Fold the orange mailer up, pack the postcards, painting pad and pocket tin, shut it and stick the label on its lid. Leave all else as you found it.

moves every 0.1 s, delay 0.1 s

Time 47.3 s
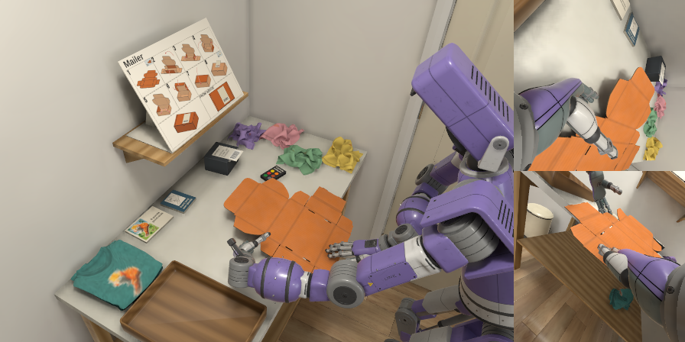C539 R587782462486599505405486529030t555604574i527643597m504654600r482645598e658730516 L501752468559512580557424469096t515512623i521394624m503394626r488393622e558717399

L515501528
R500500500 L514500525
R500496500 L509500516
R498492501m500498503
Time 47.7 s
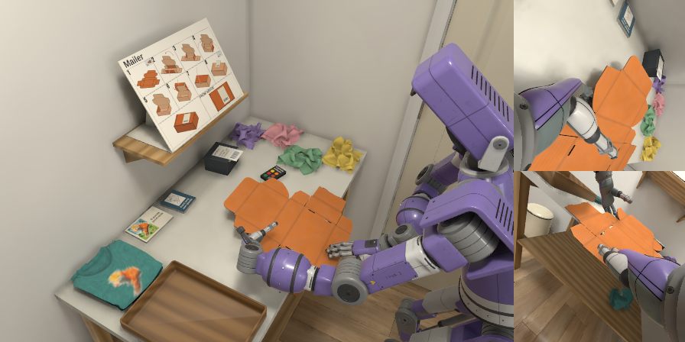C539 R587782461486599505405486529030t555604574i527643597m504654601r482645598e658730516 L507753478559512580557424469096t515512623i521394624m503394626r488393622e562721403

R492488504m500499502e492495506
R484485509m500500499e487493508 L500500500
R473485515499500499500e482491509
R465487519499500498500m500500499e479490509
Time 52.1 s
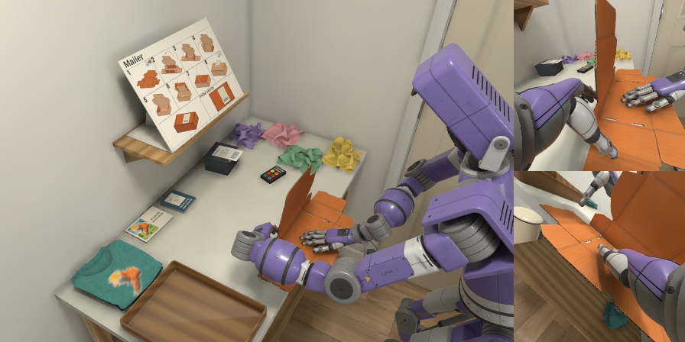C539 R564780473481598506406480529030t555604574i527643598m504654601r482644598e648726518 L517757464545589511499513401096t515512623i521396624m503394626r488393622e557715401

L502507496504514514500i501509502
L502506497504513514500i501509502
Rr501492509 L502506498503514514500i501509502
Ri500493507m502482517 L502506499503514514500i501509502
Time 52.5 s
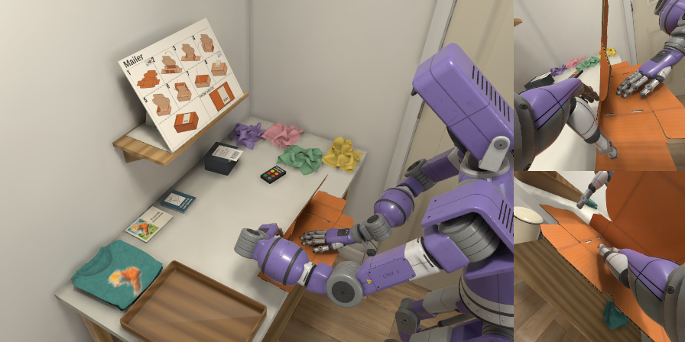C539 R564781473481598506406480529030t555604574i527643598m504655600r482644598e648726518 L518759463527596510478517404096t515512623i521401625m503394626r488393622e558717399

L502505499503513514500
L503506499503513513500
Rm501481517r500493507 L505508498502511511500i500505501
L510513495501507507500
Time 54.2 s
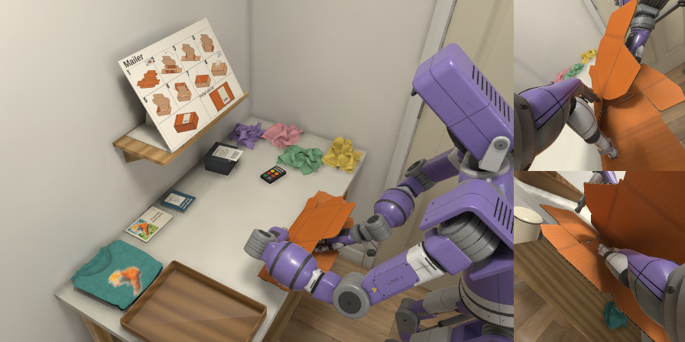C539 R564781473481598506406480529030t555604574i527643597m504654601r482644598e648726518 L519762462507599514454516412096t515512623i521404627m503394626r488393622e562721394

Rr501493507 L474493506496492495500i505498499
Rm502477520 L471497494497489498500i503499499
L470502481500489503500
Rm502476520 L470505469501491505500i499501501
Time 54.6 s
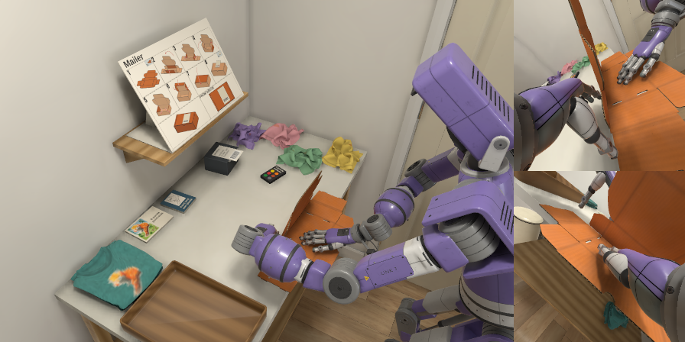C539 R564780473481598506406480529030t555604574i527643597m505654601r483644598e648726518 L509760462510599511466514407096t515512623i528401626m503394626r488393622e556714400

R507515498 L471507462501493504500i498502501
R504505499497501490500i500496505 L486506462499497503500i495501500
R502493499497502490500r501494507e488494503 L506505464496502502500i494495499
R507485496497503492500m501477519e491495503 L524505474494505502500i495492498
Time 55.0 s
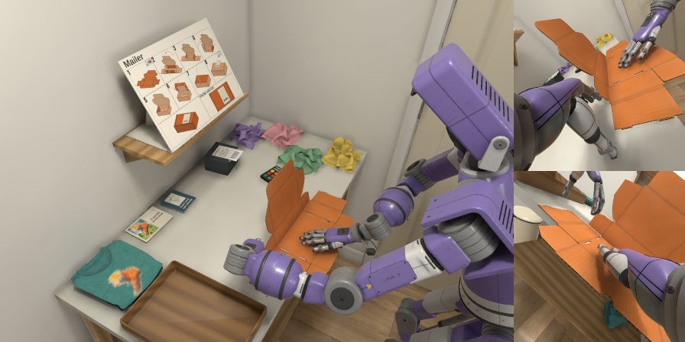C539 R564779473483598506406482530027t555604574i527641600m506651604r483641601e648726518 L501762447504599512472512405096t515512623i525402626m503394626r488393622e555713392

R516483491499503496500i499502498m500480515r500500501e500499501 L534504489494507502500
R531492486500502500500i500504495m499489508r499505495e514506498 L536504506495507502500
R544502481501501504500m499498501r499506494e527510495 L535504520496505501500
R548509477502500506500m499514490r499505495e531513491 L533505529496505500500
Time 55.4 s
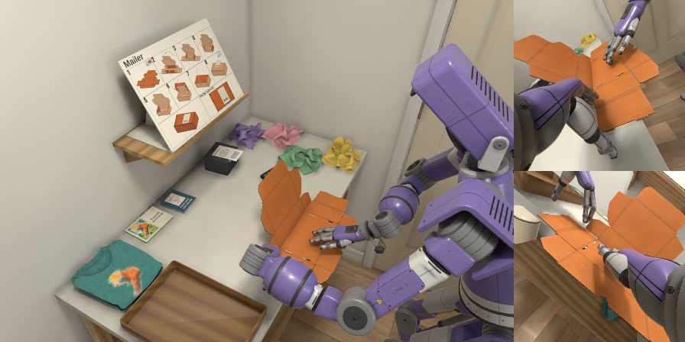C539 R572773469484598506407483533018t555604574i527642599m506632620r483641601e648726519 L514763444501600504463504407096t515512623i521394624m503394626r488393622e562720382

R546510475503500507500i500501499m499514489e530513487 L532506534497505501500
R536511474503501507500m499515487e522514482 L529506539499506500500
R527512472502502506500m499510491e515514478 L527505544500506499500
R522512472502502505500m500506493e510514475 L525505546501506499500
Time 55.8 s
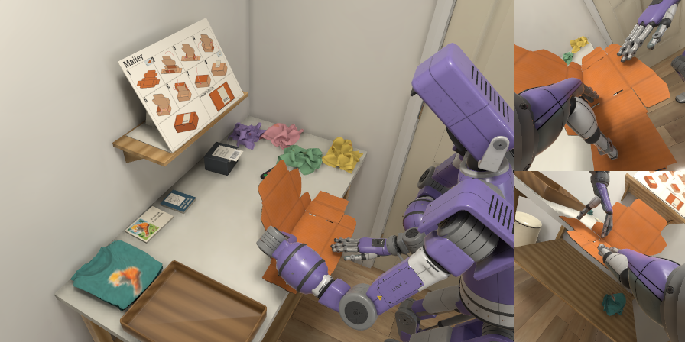C539 R589777459473596510410472533028t555604574i527644597m504649607r482645598e660731514 L527765459500600500456500410096t515512623i521394624m503394626r488393622e566724388

R519512474502502505500e509512476 L524506544501505500500
R513516481501502504500m500502497e507509480 L518507531501504500500
R506521490501502503500m500503497e503506485 L508508514
R501523495501502502500e501504488 L502510504
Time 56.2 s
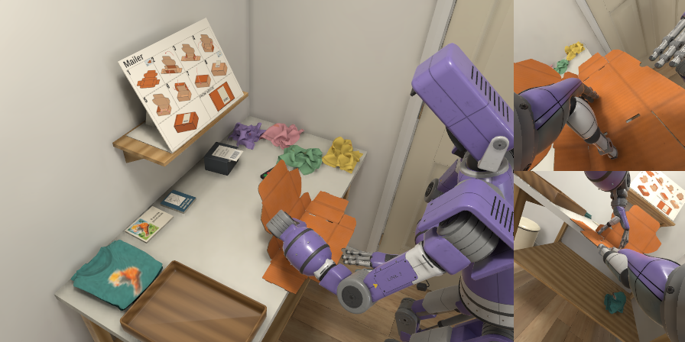C539 R595783450467594513413465535029t555604574i527643597m504652604r482645598e664736504 L535768474501600501450501413096t515512623i521394624m503394626r488393622e567726399

R500522496501502502500e500504488 L501510502
R500516498m500501498 L502511500m500499500
Rm500500499 Lm499498500
Rm500499500
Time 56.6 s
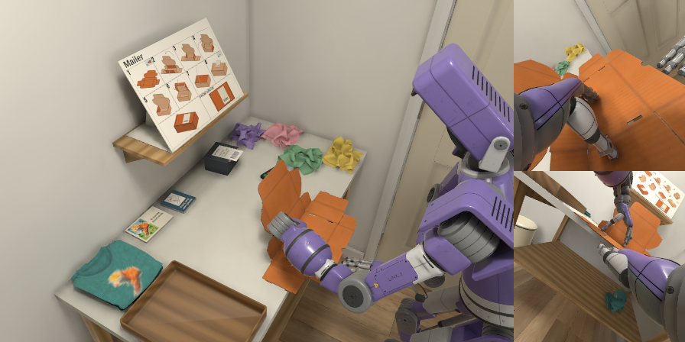C539 R595791449465592515415462537030t555604574i527643597m504654601r482645598e664738499 L536769475501600504450503413096t515514622i521394624m504396625r488393622e568726400

Lm499496501
hold
Lt500497501m499495501
hold
R499500501 Lm499494501
Lt500497501
Lt500497501m498493501
Lm498493500
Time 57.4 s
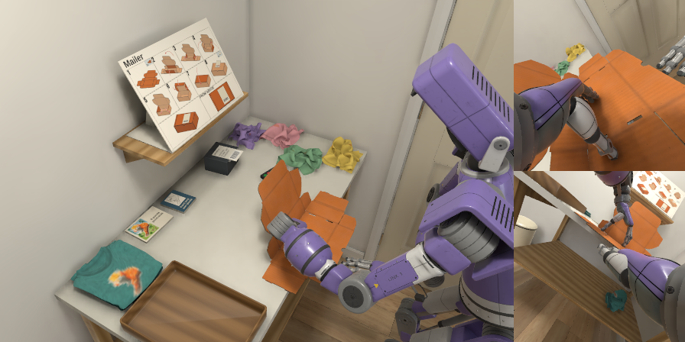C539 R595791449465593515415462537030t555604574i527643597m504653602r482645598e664738500 L536769475501600504450504413096t515513623i521394624m505396625r488393622e568726400

L501510500t500497500
R496500505 Lt500496500m498492499
R489498513500499500500 Lt500496501
R485492517499498499500 Lt500493502
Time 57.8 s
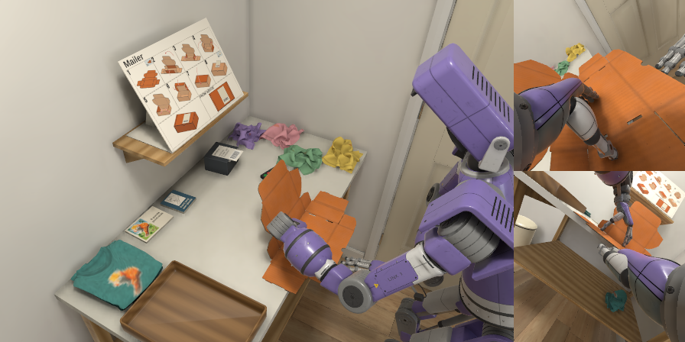C539 R594791450465593515415462537030t555604574i527643597m504653602r482645598e664738500 L536769475501600503450503413096t515513622i521394624m504393625r488393622e568726400

R488481512498499497500e493493516 Lt500492502
R493472507498500495500e493494513 Lt500493502
R493466505498500494500m500502498e492495510 Lt500494501m500499501
R489467506497500493500m501504496r500497502e490495509 Lt500495501m501501501
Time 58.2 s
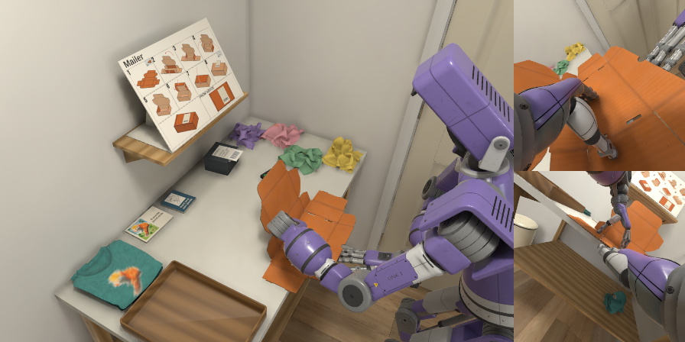C539 R591782454470595512413468537028t555604574i527643597m504649606r482644599e662735506 L536769475500600503450502413096t515513622i521394624m502389624r488393622e568726400

R484468509497500492500m501505495r501498502e485494509 Lm502502502
R479472512497500491500m502506494r500502497 Lm502504502
R475480514497500491500r500503497 Lm502505502
R474488515497500492500m501507493 Lm503506501
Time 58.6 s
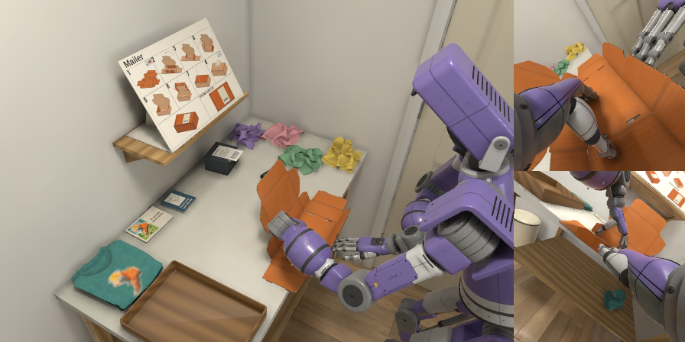C539 R585771457482598508410480538027t555604574i527643597m504648608r483644599e656733509 L535769475500600503451503413096t515512622i521394624m502388625r488393622e568726400

R476498514497499493500m501508490 Lm503507501
R479506512498499495500m501508490 Lm503508501
R481511511499500496500e489495505 Lm503509502
R484511509m501506493 Lm503510502
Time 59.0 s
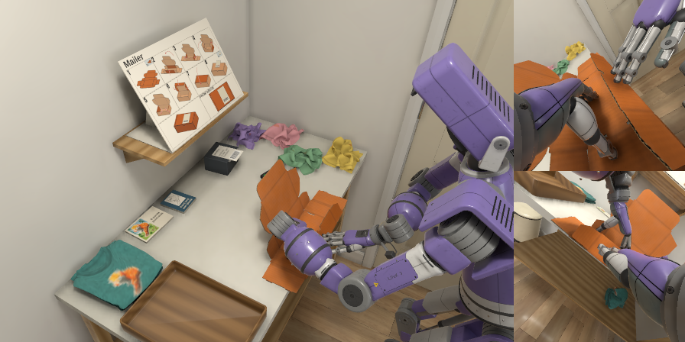C539 R577770462490599504408489538030t555604574i527643597m505654601r482645597e651731512 L535769475500600503451502413096t515513622i521394624m502389624r488393622e568726400

R490507506499500498500 Lm504510502
R499502502499500499500m499501498 Lm504510502
R510493496500500501500m499502498 Lt503495501m504511502
R522491491501500502500m498501499
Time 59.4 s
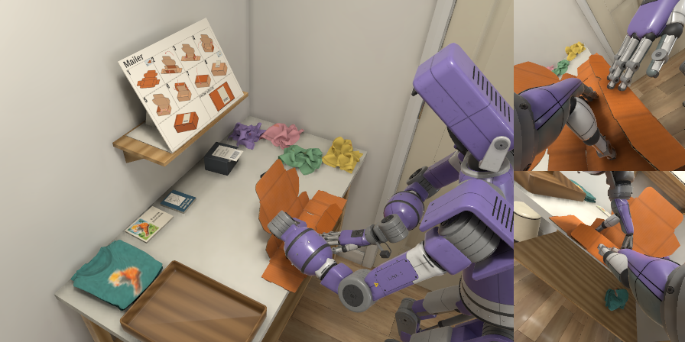C539 R575771463489599505408488538032t555604574i527643597m506657597r482645597e649730512 L535769476500600503451502413096t513512622i521394624m504391624r488393622e568726400

R532496491m498500500 Lt503495501m502511502
R538504499500501501500m498497503e526501507 Lm501512503
R537507512501501503500m499497504e532494517
R534507526502501506500m500497504e538487526 Lt504495502m501512503
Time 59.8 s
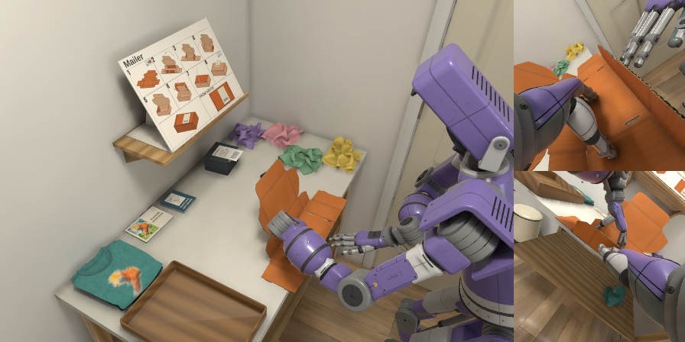C539 R589770462486599506409485538031t555604574i527643597m504656599r482645597e657731513 L535769476500600503450503413096t514512622i521394624m505392625r488393622e568726401

R530506538502501508500e543479532
R528505544502501510500e545473534
R526504546502501511500e543468531 Lt504495501m501511502
R526504547503502511500e540466526 Lt504496501
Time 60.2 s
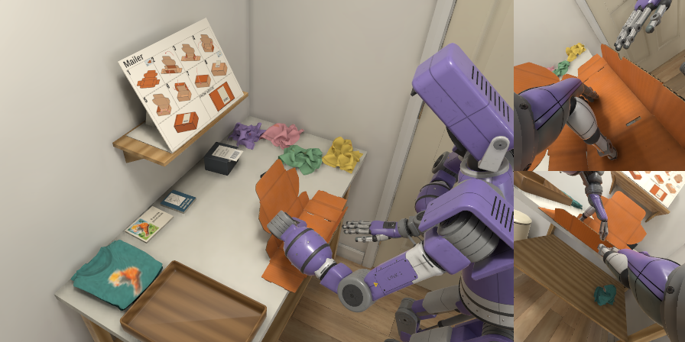C539 R601772478473596509412472539030t555604574i527643597m504654602r482645597e675723525 L536769476500600504450503413096t514512623i521394624m505393625r488393622e568726401

R526504548503502511500e537464522
R523504541502501509500e529469516 Lm500511502
R513503523501500505500
hold
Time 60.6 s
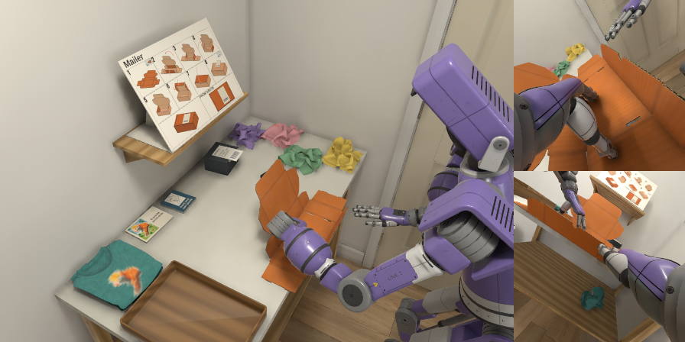C539 R611773496460591513418458539030t555604574i527643597m504654602r482645597e690709535 L536769476500600504450503413096t515512622i521394624m504393625r488393622e568726401

hold
hold
hold
Rt509494503i499496504m500498502r500499500 Lt504496501
Rt523470519i497486514m500490509r501495505
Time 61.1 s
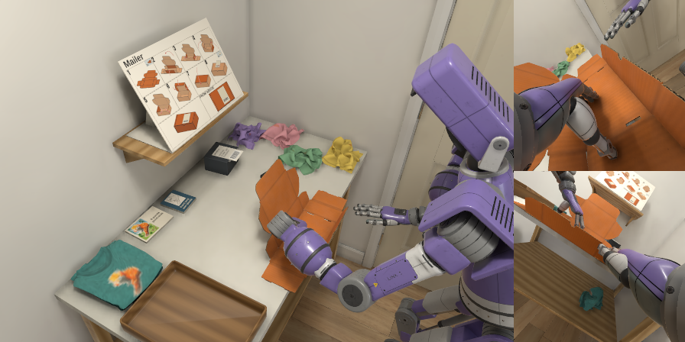C539 R611773496459590513418458539030t556603574i527643597m504654602r482645598e691708535 L536769476500600504450503414096t515512622i521394624m504393625r488393622e568726400

Rt516441537i496478519m500475518r502488512
Rt483417545i496471520m500466517r504474519 Lm500512502
Rt445416531i497480512m500468512r504469518
Rt446444512i498485507m500479505r503479510 Lt505497501
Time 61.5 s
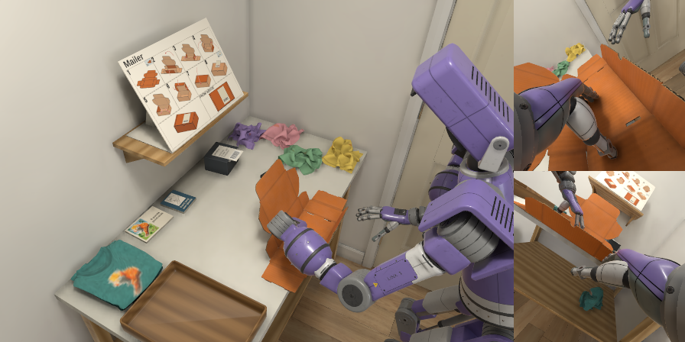C539 R611773496460590513418458539072t563531619i522616620m504622621r486624615e691708535 L536769476500600504450503414096t515512623i521394624m504393625r488393622e568726401

Rt469470499i499493503m500489503r501488504 L501510496
Rt490488497
Rt495495499 Lm501512501
Rt495498499
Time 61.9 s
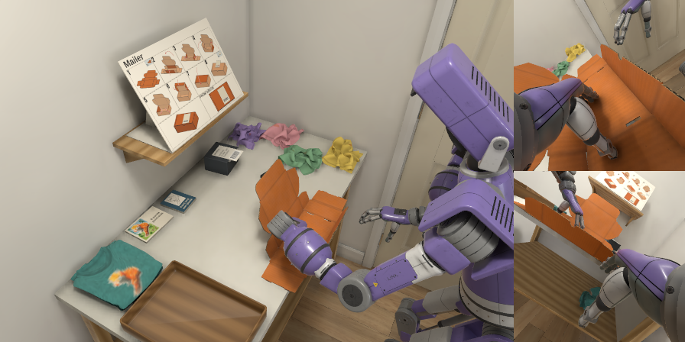C539 R611773496460590513418458539096t520489623i521606624m504606625r487607621e691708535 L536769476500600504450503414096t515512623i521394624m504394625r488393622e568726401

hold
hold
R489500507 Lm500511502
R479500514
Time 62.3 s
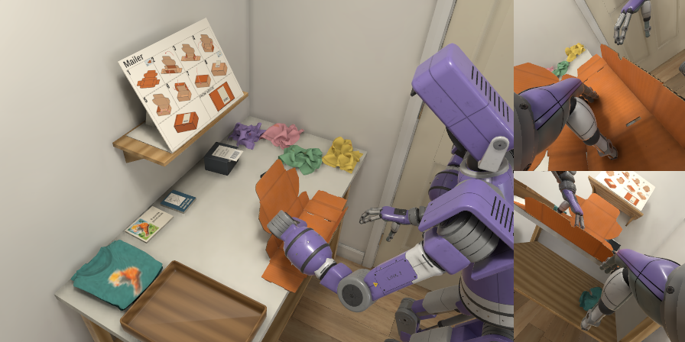C539 R611773496460591513418458539096t515487623i521606624m504606626r487607621e691708535 L536769476500600504450503414096t515513622i521394624m504394625r488393622e568726401

R474500517 Lt505496501m500510502
R475500517500499500500
R475500517500497500500
R475500517500496500500e488493508
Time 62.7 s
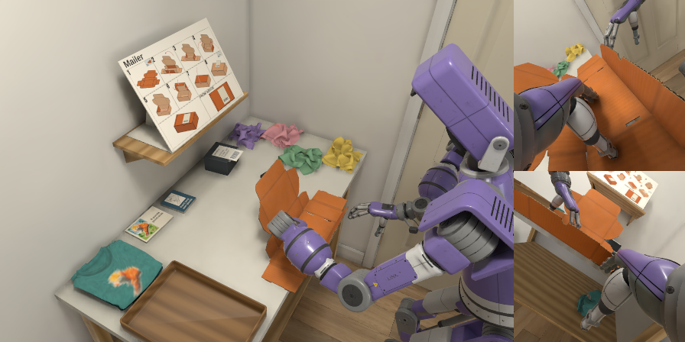C539 R600773503459590513418458538096t515487623i521606624m504606626r487607621e687707537 L536769476500600503450503414096t515512623i521394624m504394625r488393622e568726401

R474498516499495498500
R473496514497495496500
R473493510494494493500m500501499 Lt504497500m501510503
R474490504492493490500
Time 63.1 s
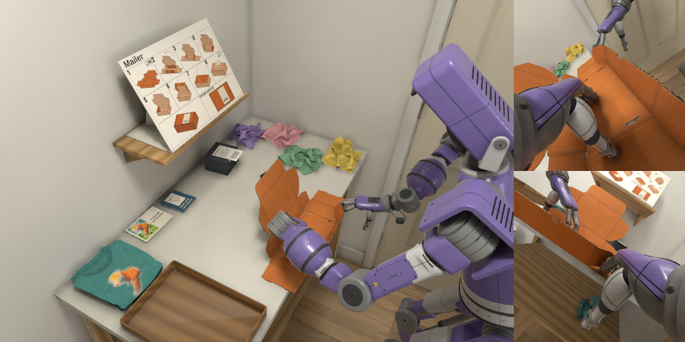C539 R590773509462592507414462533096t515487623i521604625m504606626r487607622e682704540 L536769476500600503450503414096t515512623i521394624m504394625r488393622e568726401

R476487498491492487500i500503499 Lt505497500
R479486492490492486500i501503499
R484486486490492486500i501503499 Lt504497501
R488486481491493487500e470483509 Lt503497501
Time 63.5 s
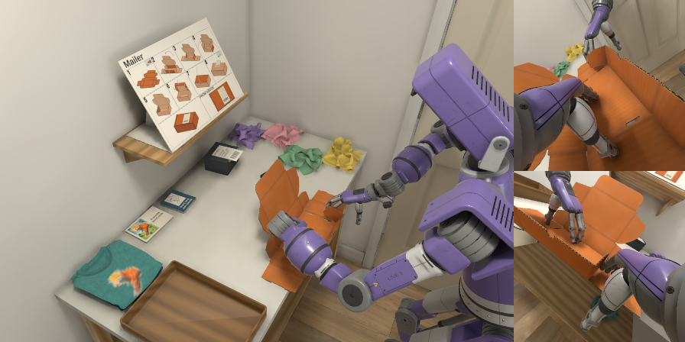C539 R581768507479597491405482527096t515487623i521605624m504606625r487607622e673698545 L536769476500600504450503414096t517511622i521394624m504394626r488393622e568726400

R493489475492494489500 Lt502497501
R498494473494496491500 Lm500510501
R505498474 Lm500509501
R509499479498499498500i501500500
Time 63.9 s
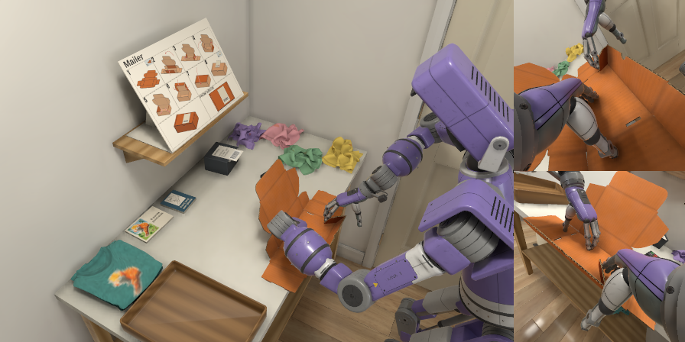C539 R580764496495598481402499521096t515487623i521607624m504606625r487607622e662694547 L536769476501600504450503414096t516512622i521394624m504394626r488393622e568726400

R507500488499500499500i501499500
R501500497499501499500
R491498508497506497500i501498500
R484495518495511495500
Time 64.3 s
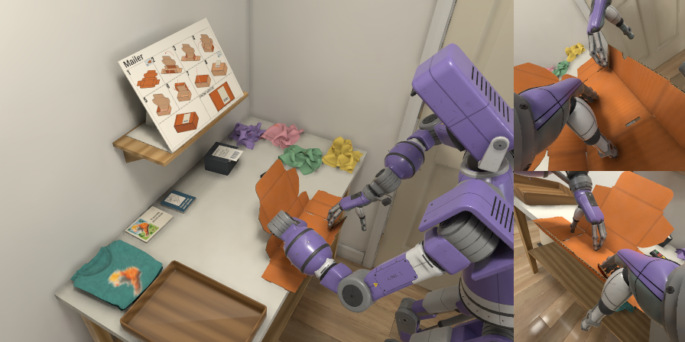C539 R582763492496598479402501522096t515487623i522607623m504606625r487607622e662696547 L536769476500600503450503414096t516511622i521394624m504394625r488393622e568726400

R482494528493513494500i500495502
R486494534490512494500i499498501e499483506
R491495539489511494500i499500500 Lm501509501
R494496544489510495500i499502500
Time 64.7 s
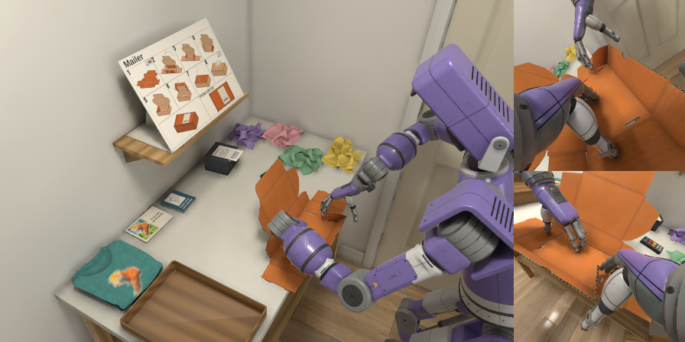C539 R576761504499595468408512538096t515487623i521603625m504606625r487607622e660691548 L536769476500600503450503414096t516511622i521394624m504394625r488393622e568726401

R499498545490509497500i500502500 Lm501508502
R500498547492509498500
R493501542494506498500
R481504537496504499500
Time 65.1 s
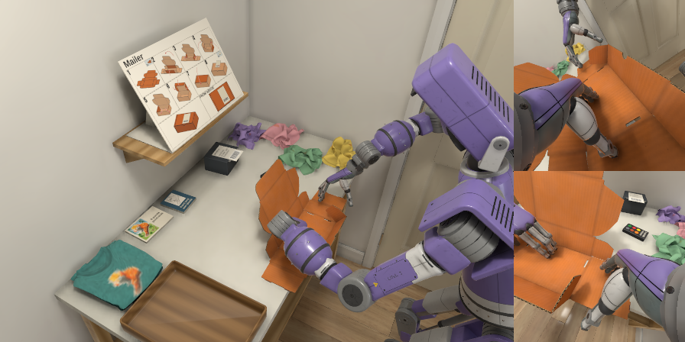C539 R575759522499590456415522547096t515487623i521606624m504606625r487607622e665685550 L536769476500600503450503413096t516511622i521394624m504394625r488393622e568726401

R470506531498502500500e474501498
R467507525499501500500e470503496
R477504515
R491502505
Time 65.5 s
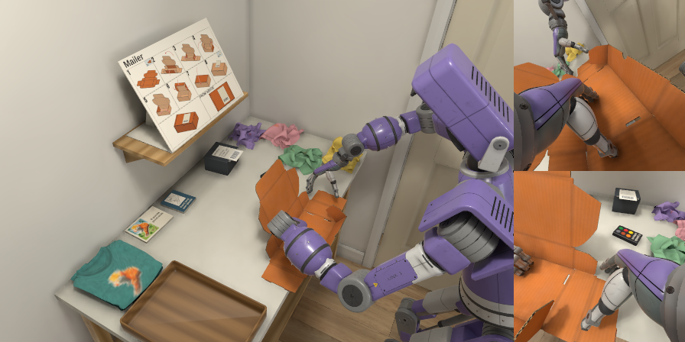C539 R564762534498588452416525548096t515487623i521606624m504606625r487607622e656685550 L536769476500600503450503413096t516511622i521394624m504394625r488393622e568726400

hold
hold
R499501500
hold
